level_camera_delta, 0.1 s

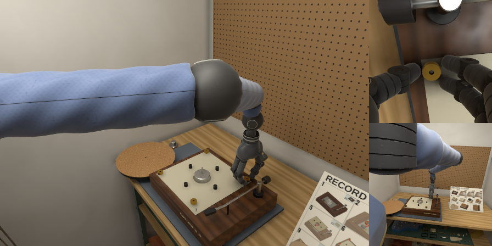R 226 684 802, 0 100 0, -91 0 -43, 26, tips 0 -25 176, 15 24 178, -15 23 178. Base. Camera 796, -2 47 88, 100 5 0

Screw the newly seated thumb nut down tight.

R500499500501476499499t500500500i500500500m500500500 B500500500
